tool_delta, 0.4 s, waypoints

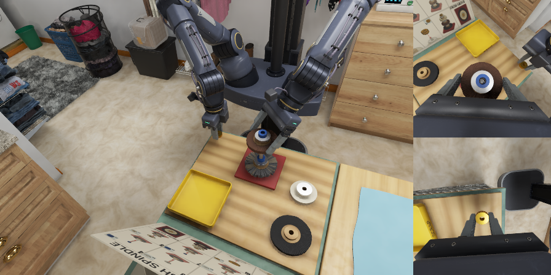R -43 683 642, 0 100 0, 44 0 90, 29. L 98 583 510, -54 82 -18, -32 0 95, 95. Base. Camera 752, -9 74 67, 99 12 0

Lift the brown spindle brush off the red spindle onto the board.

R500500500500500500472 L530486478500500500489 B500500500
